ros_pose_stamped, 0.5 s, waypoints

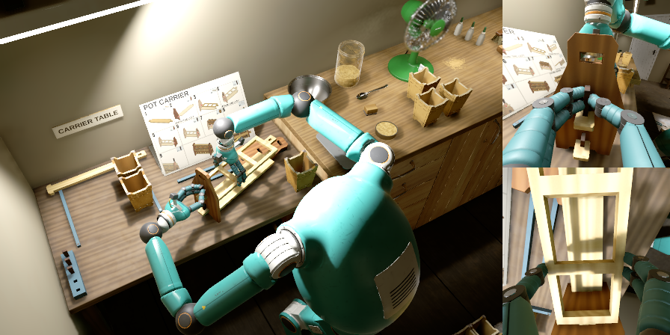R 487 68 125, 0 -3 -100, -99 -10 0, 106, tips 0 -64 145, 12 59 147, -12 59 147. L 476 212 154, 18 -98 -10, -98 -18 2, 1, tips 0 10 145, 12 -8 146, -12 -9 146. Base. Camera -416 754 1443, 49 -44 -75, -68 -73 -2
right_pose: {position: {x: 0.4866, y: 0.0676, z: 0.1246}, orientation: {x: 0.743, y: -0.670, z: 0.012, w: 0.011}}
right_gripper: {position: 0.1055}
right_thumb: {thumb_x: 0.0000, thumb_y: -0.0639, thumb_z: 0.1453}
right_index: {index_x: 0.0115, index_y: 0.0590, index_z: 0.1469}
right_middle: {middle_x: -0.0115, middle_y: 0.0586, middle_z: 0.1467}
left_pose: {position: {x: 0.4760, y: 0.2120, z: 0.1536}, orientation: {x: 0.575, y: -0.468, z: 0.511, w: 0.436}}
left_gripper: {position: 0.0013}
left_thumb: {thumb_x: 0.0000, thumb_y: 0.0100, thumb_z: 0.1448}
left_index: {index_x: 0.0115, index_y: -0.0081, index_z: 0.1463}
left_middle: {middle_x: -0.0115, middle_y: -0.0087, middle_z: 0.1463}
base: {forward: 0.0000, left: 0.0000, turn_left: 0.000}

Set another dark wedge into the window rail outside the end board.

right_pose: {position: {x: 0.4866, y: 0.0681, z: 0.1252}, orientation: {x: 0.744, y: -0.668, z: 0.015, w: 0.010}}
right_gripper: {position: 0.0905}
right_thumb: {thumb_x: 0.0000, thumb_y: -0.0258, thumb_z: 0.1453}
right_index: {index_x: 0.0115, index_y: 0.0310, index_z: 0.1469}
right_middle: {middle_x: -0.0115, middle_y: 0.0282, middle_z: 0.1467}
left_pose: {position: {x: 0.4755, y: 0.2111, z: 0.1362}, orientation: {x: 0.579, y: -0.470, z: 0.505, w: 0.435}}
left_gripper: {position: 0.0000}
left_thumb: {thumb_x: 0.0000, thumb_y: -0.0170, thumb_z: 0.1288}
left_index: {index_x: 0.0115, index_y: 0.0154, index_z: 0.1329}
left_middle: {middle_x: -0.0115, middle_y: 0.0160, middle_z: 0.1323}
base: {forward: -0.0005, left: -0.0004, turn_left: -0.001}
